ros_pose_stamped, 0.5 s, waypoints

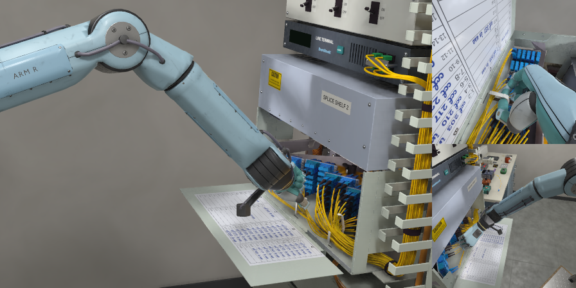R 730 617 974, 59 52 -62, -66 75 0, 0, tips 18 37 106, 19 52 108, 6 43 74, -10 40 66, -21 39 59. Camera 999 -625 1485, -35 89 -29, 92 38 5
pose: {position: {x: 0.7299, y: 0.6168, z: 0.9743}, orientation: {x: -0.314, y: 0.842, z: 0.155, w: 0.409}}
gripper: {position: 0.0000}
thumb: {thumb_x: 0.0177, thumb_y: 0.0369, thumb_z: 0.1064}
index: {index_x: 0.0194, index_y: 0.0523, index_z: 0.1082}
middle: {middle_x: 0.0062, middle_y: 0.0432, middle_z: 0.0742}
ring: {ring_x: -0.0097, ring_y: 0.0400, ring_z: 0.0661}
little: {little_x: -0.0210, little_y: 0.0390, little_z: 0.0594}

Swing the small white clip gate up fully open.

pose: {position: {x: 0.7290, y: 0.6168, z: 0.9797}, orientation: {x: -0.315, y: 0.842, z: 0.155, w: 0.409}}
thumb: {thumb_x: 0.0177, thumb_y: 0.0414, thumb_z: 0.1051}
index: {index_x: 0.0195, index_y: 0.0498, index_z: 0.1070}
middle: {middle_x: 0.0062, middle_y: 0.0432, middle_z: 0.0718}
ring: {ring_x: -0.0097, ring_y: 0.0400, ring_z: 0.0636}
little: {little_x: -0.0210, little_y: 0.0390, little_z: 0.0579}
